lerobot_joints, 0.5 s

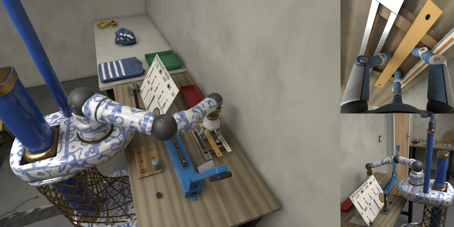R joints 43 94 79 76 -93 79 35, 613 -63 789, 1 -3 -100, 100 0 1, 60, tips 0 -24 146, 38 23 148, -39 23 149. Torso joints 581. Base. Camera 219 -677 1642, 20 70 -69, 95 -30 -2
{"j1.pos": 43.0, "j2.pos": 94.4, "j3.pos": 78.6, "j4.pos": 76.5, "j5.pos": -93.2, "j6.pos": 78.6, "j7.pos": 34.5, "grip.pos": 42, "thumb_x.pos": 0.0, "thumb_y.pos": -24.1, "thumb_z.pos": 145.7, "index_x.pos": 37.7, "index_y.pos": 22.6, "index_z.pos": 148.2, "middle_x.pos": -38.8, "middle_y.pos": 23.2, "middle_z.pos": 149.3, "t1.pos": 581.2, "forward.pos": 0.0, "left.pos": 0.0, "turn_left.pos": 0.0}

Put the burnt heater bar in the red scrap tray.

{"j1.pos": 43.0, "j2.pos": 94.4, "j3.pos": 78.6, "j4.pos": 76.5, "j5.pos": -93.2, "j6.pos": 78.6, "j7.pos": 34.5, "grip.pos": 47, "thumb_x.pos": 0.0, "thumb_y.pos": -26.5, "thumb_z.pos": 146.9, "index_x.pos": 41.7, "index_y.pos": 24.0, "index_z.pos": 147.0, "middle_x.pos": -42.3, "middle_y.pos": 24.7, "middle_z.pos": 146.8, "t1.pos": 581.2, "forward.pos": 0.0, "left.pos": 0.1, "turn_left.pos": 0.0}
